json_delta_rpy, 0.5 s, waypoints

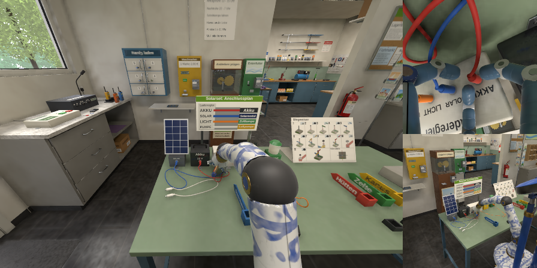R 678 41 803, 62 0 -79, 67 53 52, 26, tips 0 -23 132, 19 11 132, -16 7 130. Base. Camera 32 150 1328, 90 -1 -45, -1 -100 0

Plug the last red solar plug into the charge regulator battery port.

{"arm": {"position": {"x": -5.1, "y": -0.1, "z": 0.3}, "rotation": {"roll": 0.0, "pitch": 0.4, "yaw": -0.2}, "grip": 0.24, "thumb": {"thumb_x": 0.0, "thumb_y": -1.7, "thumb_z": 0.3}, "index": {"index_x": 1.2, "index_y": 0.0, "index_z": 0.5}, "middle": {"middle_x": -7.2, "middle_y": 9.6, "middle_z": 4.3}}, "base": {"forward": 0.1, "left": 0.0, "turn_left": 0.0}}
